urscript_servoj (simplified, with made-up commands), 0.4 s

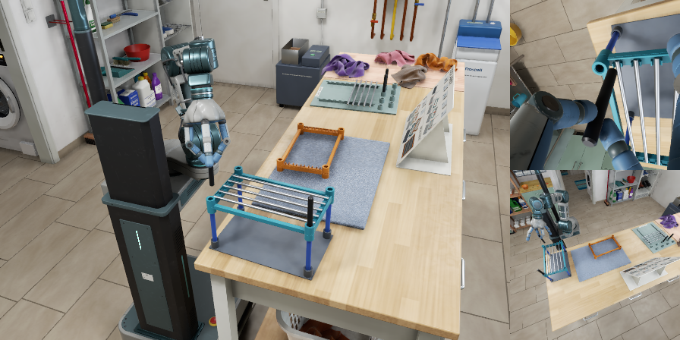R joints 109 20 -30 110 36 74 -103, -226 -310 1175, -37 -20 -91, 47 -88 0, 7, tips 0 -10 156, 97 0 156, 0 15 156, -97 0 156. Torso joints 574. Base. Camera -1151 -818 1812, 78 31 -55, 35 -94 -4
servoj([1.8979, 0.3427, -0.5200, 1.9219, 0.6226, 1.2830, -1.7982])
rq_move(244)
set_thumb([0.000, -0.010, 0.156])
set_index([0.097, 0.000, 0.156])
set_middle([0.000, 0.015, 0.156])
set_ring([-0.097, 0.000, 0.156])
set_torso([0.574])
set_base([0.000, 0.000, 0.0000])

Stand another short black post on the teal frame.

servoj([1.9529, 0.3197, -0.5334, 1.9309, 0.5843, 1.2895, -1.7904])
rq_move(255)
set_thumb([0.000, 0.013, 0.140])
set_middle([0.000, -0.025, 0.123])
